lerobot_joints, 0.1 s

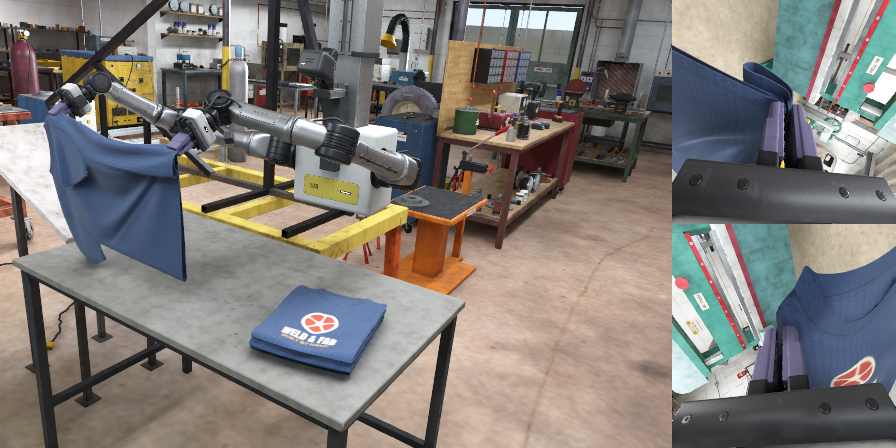R joints 109 78 -77 57 90 -63 -106, 532 -766 475, 84 -13 -53, -53 8 -85, 4. L joints 110 -5 -85 71 54 -78 -19, 627 -158 474, 83 -13 -54, 53 -8 84, 6. Torso joints 319. Base. Camera 1614 827 762, -84 -44 -32, -48 87 7
{"right_j1.pos": 109.4, "right_j2.pos": 78.4, "right_j3.pos": -77.0, "right_j4.pos": 57.1, "right_j5.pos": 89.9, "right_j6.pos": -62.8, "right_j7.pos": -105.7, "right_grip.pos": 4, "left_j1.pos": 110.0, "left_j2.pos": -4.9, "left_j3.pos": -85.3, "left_j4.pos": 70.7, "left_j5.pos": 54.4, "left_j6.pos": -77.7, "left_j7.pos": -19.3, "left_grip.pos": 6, "t1.pos": 319.0, "forward.pos": 0.0, "left.pos": 0.0, "turn_left.pos": 0.0}

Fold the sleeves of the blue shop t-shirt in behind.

{"right_j1.pos": 110.3, "right_j2.pos": 77.2, "right_j3.pos": -75.6, "right_j4.pos": 55.2, "right_j5.pos": 89.3, "right_j6.pos": -61.6, "right_j7.pos": -106.7, "right_grip.pos": 1, "left_j1.pos": 111.0, "left_j2.pos": -6.0, "left_j3.pos": -85.0, "left_j4.pos": 67.9, "left_j5.pos": 52.8, "left_j6.pos": -75.8, "left_j7.pos": -20.8, "left_grip.pos": 8, "t1.pos": 319.1, "forward.pos": 0.0, "left.pos": 0.0, "turn_left.pos": 0.0}
